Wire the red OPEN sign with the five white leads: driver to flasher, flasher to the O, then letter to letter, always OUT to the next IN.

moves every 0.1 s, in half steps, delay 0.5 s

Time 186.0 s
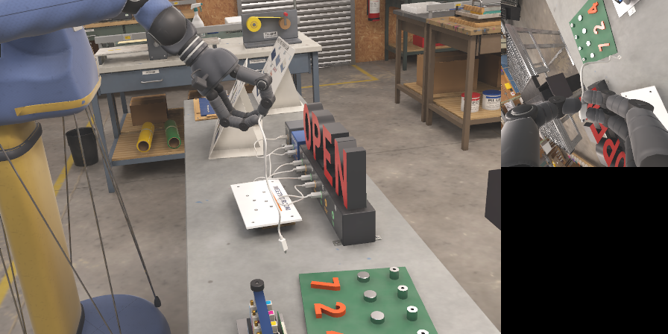C521 R495575527566574492434563540004t500484658i515507660m485514659e333516505

R506558522500506504500i500491495m500491496
R512568532500510504500
R518576543499514507500
R522582552501518511500t500512494i500490494m500490495
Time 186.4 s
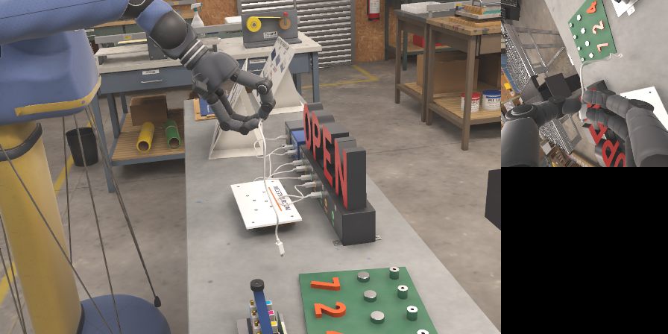C521 R495578527566574492434563540004t500484658i515507660m485514660e333516505

R528580560506522513500t500513493i500489494m500489494
R530578565510526513500t500514492i500487493m500488494
R531576567517532514500
R529576568526536514500t500514492
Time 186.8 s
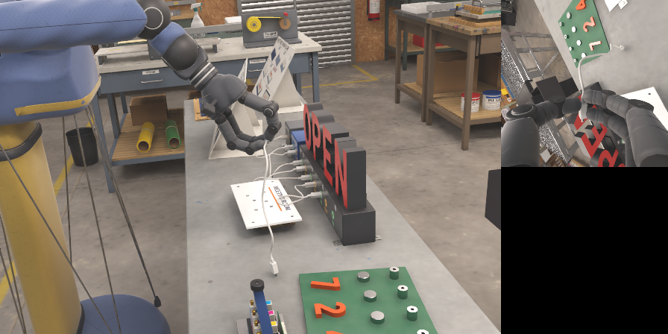C521 R498595533562577487434560545004t500484658i515507660m485514660e344516505

R529574568536538516500m500487494e602518525
R530574565542542518500e596512526
R530570561546542523500
R527568558549540526500
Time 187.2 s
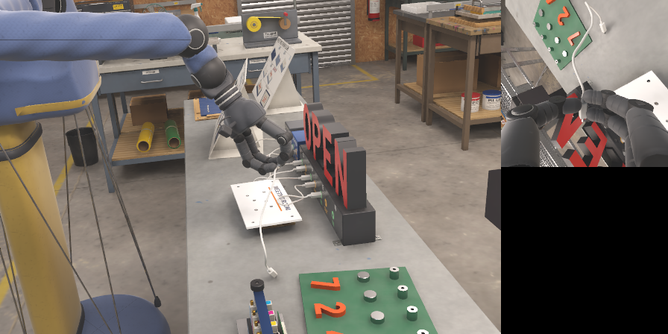C521 R505614546551584483439549562004t500484658i515507660m485514660e368520507

R524562551550534527500
R520558544549526530500
R517550536547516529500
R515542528543510526500
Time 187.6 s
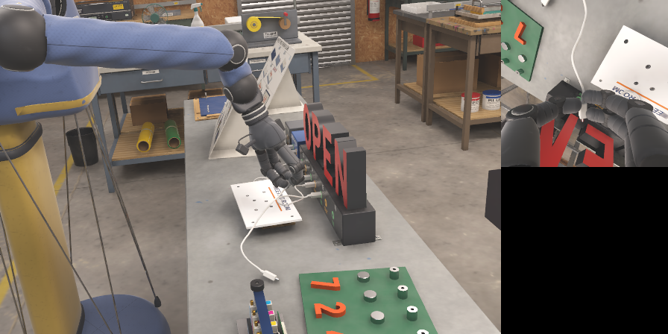C521 R511630559537593495455523587004t500484658i515507661m485513661e385522512

R509532520537506523500
R505522515530502517500t500512493i500489494m500490494
R503512512520500510500t500511494i500490495m500491495
R502508508511500506500t500512493i500489494m500489494
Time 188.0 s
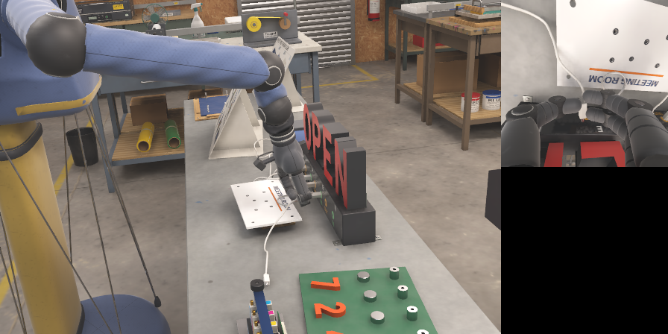C521 R516644571517596524477481595003t500484658i515506661m485513661e401528518

R498506505505500502500t500514493i500488494m500488494
Rt500515492i500487493m500487493
R496498502
Rt500514492i500488493m500488493
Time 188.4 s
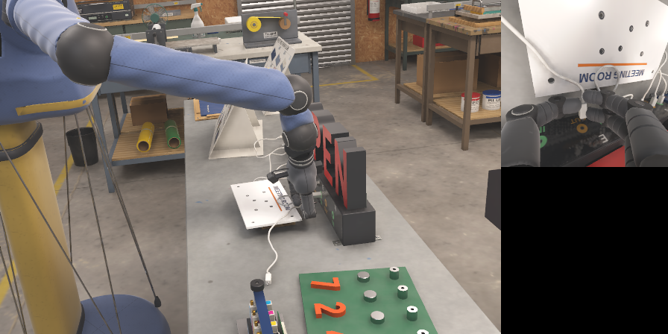C521 R518651575503588547486454588004t500484658i515506660m485513661e411534524

Rt500511494i500490495m500490495
Rt500512493i500490494
R501496502i500489494m500489494
R506496504t500513493
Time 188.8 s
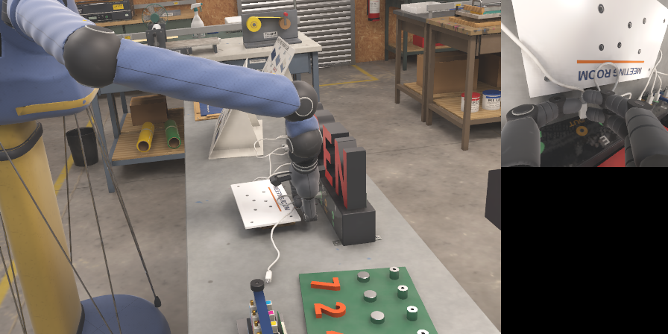C521 R518652576501586550487450586003t500484659i515506661m485513661e414536526

R509496505
R509496505
R508496503
R508496503
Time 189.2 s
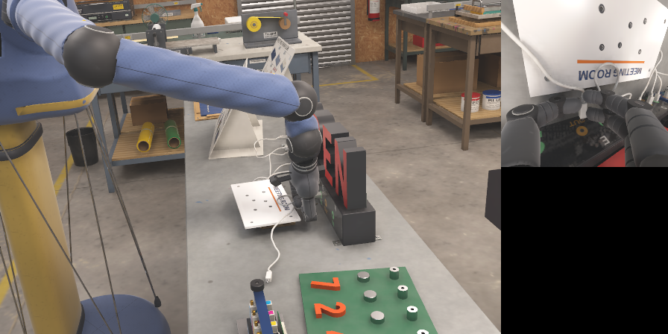C521 R519652576502586550487450586004t500484659i515506661m485514661e414536526

R508496503
R509496505
R509496505
R507494506
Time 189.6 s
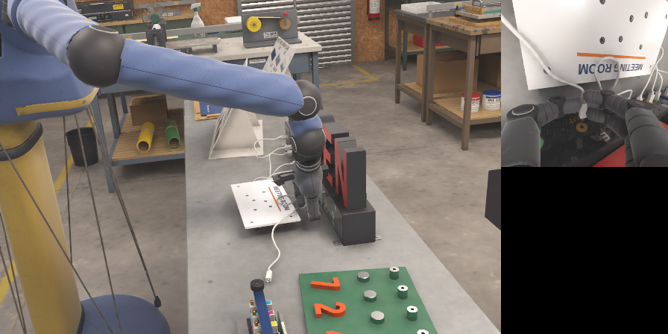C521 R521652576502586550487450586003t500484659i515506661m485514661e415536527

R504494505
R504492505t500514492i500488493m500488494
R507492506t500516491i500486492m500487493
R510494507t500517489i500485491m500486492
